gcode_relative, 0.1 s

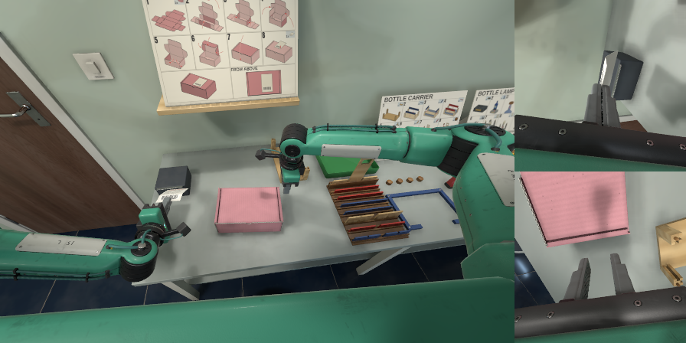R 524 -131 880, 0 0 -100, 100 -4 0, 28. L 478 259 895, 94 3 -34, -34 -2 -94, 0. Base. Head -4 50. Camera 131 -4 1440, 64 -4 -77, -7 -100 0

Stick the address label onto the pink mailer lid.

T2 G91 G1 X0.8 Y-23.3 Z-0.4
